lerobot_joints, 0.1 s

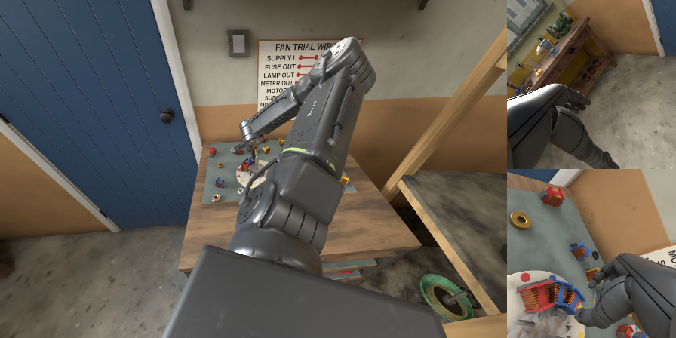R joints 33 121 -77 112 47 -42 83, 231 -659 931, -22 -14 -96, 55 -84 -1, 20, tips 12 17 104, 12 62 105, 5 36 61, -9 34 53, -18 32 49. L joints -30 128 25 121 78 -44 66, 504 262 1066, 0 0 -100, -100 0 0, 81, tips 13 10 103, 18 -89 104, 3 -90 105, -11 -90 102, -24 -88 86. Torso joints 731. Base. Head -75 43. Camera 73 -81 1406, 19 -71 -68, -97 -26 0
{"right_j1.pos": 33.0, "right_j2.pos": 120.8, "right_j3.pos": -77.4, "right_j4.pos": 111.7, "right_j5.pos": 46.8, "right_j6.pos": -42.4, "right_j7.pos": 83.2, "right_grip.pos": 25, "right_thumb_x.pos": 12.0, "right_thumb_y.pos": 16.6, "right_thumb_z.pos": 104.5, "right_index_x.pos": 12.4, "right_index_y.pos": 62.4, "right_index_z.pos": 105.4, "right_middle_x.pos": 5.5, "right_middle_y.pos": 36.4, "right_middle_z.pos": 61.3, "right_ring_x.pos": -8.7, "right_ring_y.pos": 34.0, "right_ring_z.pos": 53.3, "right_little_x.pos": -17.9, "right_little_y.pos": 32.4, "right_little_z.pos": 48.9, "left_j1.pos": -29.8, "left_j2.pos": 128.2, "left_j3.pos": 25.5, "left_j4.pos": 120.8, "left_j5.pos": 77.7, "left_j6.pos": -43.8, "left_j7.pos": 65.9, "left_grip.pos": 100, "left_thumb_x.pos": 12.6, "left_thumb_y.pos": 10.3, "left_thumb_z.pos": 103.3, "left_index_x.pos": 17.8, "left_index_y.pos": -89.0, "left_index_z.pos": 104.3, "left_middle_x.pos": 3.3, "left_middle_y.pos": -89.5, "left_middle_z.pos": 105.3, "left_ring_x.pos": -10.6, "left_ring_y.pos": -90.1, "left_ring_z.pos": 102.1, "left_little_x.pos": -23.7, "left_little_y.pos": -87.9, "left_little_z.pos": 85.7, "t1.pos": 730.8, "forward.pos": 0.0, "left.pos": 0.0, "turn_left.pos": 0.0, "pan.pos": -75.0, "tilt.pos": 43.0}

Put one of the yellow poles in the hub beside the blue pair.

{"right_j1.pos": 30.4, "right_j2.pos": 122.9, "right_j3.pos": -77.4, "right_j4.pos": 106.9, "right_j5.pos": 49.7, "right_j6.pos": -28.5, "right_j7.pos": 70.5, "right_grip.pos": 25, "right_thumb_x.pos": 12.2, "right_thumb_y.pos": 16.9, "right_thumb_z.pos": 104.5, "right_index_x.pos": 12.4, "right_index_y.pos": 61.8, "right_index_z.pos": 105.4, "right_middle_x.pos": 5.5, "right_middle_y.pos": 36.3, "right_middle_z.pos": 61.5, "right_ring_x.pos": -8.7, "right_ring_y.pos": 34.0, "right_ring_z.pos": 55.3, "right_little_x.pos": -17.6, "right_little_y.pos": 32.6, "right_little_z.pos": 49.7, "left_j1.pos": -29.8, "left_j2.pos": 128.2, "left_j3.pos": 25.5, "left_j4.pos": 120.8, "left_j5.pos": 77.8, "left_j6.pos": -43.8, "left_j7.pos": 65.9, "left_grip.pos": 100, "left_thumb_x.pos": 12.6, "left_thumb_y.pos": 10.3, "left_thumb_z.pos": 103.3, "left_index_x.pos": 17.8, "left_index_y.pos": -89.0, "left_index_z.pos": 104.3, "left_middle_x.pos": 3.3, "left_middle_y.pos": -89.5, "left_middle_z.pos": 105.3, "left_ring_x.pos": -10.6, "left_ring_y.pos": -90.1, "left_ring_z.pos": 102.1, "left_little_x.pos": -23.7, "left_little_y.pos": -87.9, "left_little_z.pos": 85.7, "t1.pos": 730.7, "forward.pos": 0.0, "left.pos": 0.0, "turn_left.pos": 0.0, "pan.pos": -75.0, "tilt.pos": 43.0}
